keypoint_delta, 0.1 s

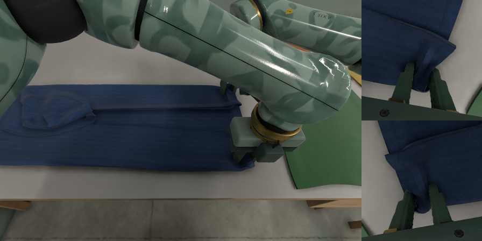R 141 349 362, 0 100 0, -100 0 0, 23. L 145 349 151, -1 100 0, 100 1 0, 24. Base. Head 0 54. Camera 1165, 0 81 58, 100 0 0

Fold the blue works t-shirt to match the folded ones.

R502503500493499500507499499 L499501500494501499508501499 B500500500 E500501
